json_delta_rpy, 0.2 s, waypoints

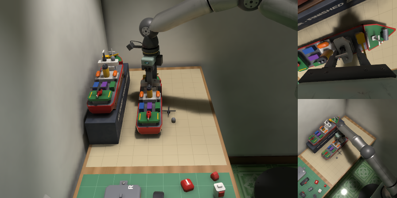R 708 -116 103, 0 1 -100, -26 -97 -1, 55. Camera 660 850 649, 6 -83 -55, -100 -3 -6

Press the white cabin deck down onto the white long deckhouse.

{"arm": {"position": {"x": -1.9, "y": 3.7, "z": 33.0}, "rotation": {"roll": -0.4, "pitch": -0.3, "yaw": 0.5}}}
